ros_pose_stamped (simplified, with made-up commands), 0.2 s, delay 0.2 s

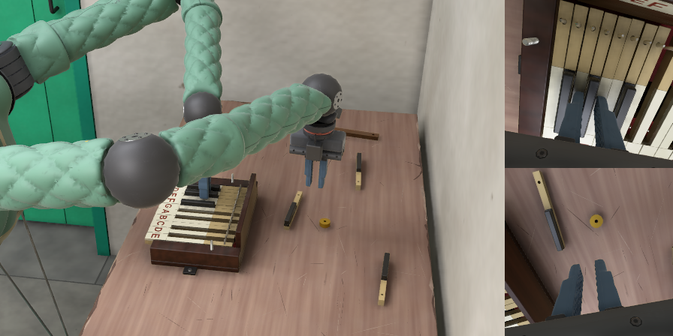R 851 84 143, 0 0 -100, 99 -14 0, 16. L 594 134 59, 0 0 -100, -1 -100 0, 15. Base. Camera 892 -1284 1024, -11 84 -53, 99 13 1
right_pose: {position: {x: 0.8505, y: 0.0843, z: 0.1429}, orientation: {x: -0.755, y: -0.656, z: -0.001, w: 0.002}}
right_gripper: {position: 0.0164}
left_pose: {position: {x: 0.5944, y: 0.1344, z: 0.0592}, orientation: {x: -1.000, y: 0.005, z: 0.001, w: 0.001}}
left_gripper: {position: 0.0148}
base: {forward: 0.0000, left: 0.0000, turn_left: 0.000}

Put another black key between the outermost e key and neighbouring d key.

right_pose: {position: {x: 0.8418, y: 0.0933, z: 0.1343}, orientation: {x: -0.753, y: -0.658, z: -0.001, w: 0.002}}
left_pose: {position: {x: 0.5954, y: 0.1507, z: 0.0864}, orientation: {x: -1.000, y: -0.004, z: 0.002, w: 0.000}}
base: {forward: 0.0000, left: -0.0001, turn_left: 0.000}
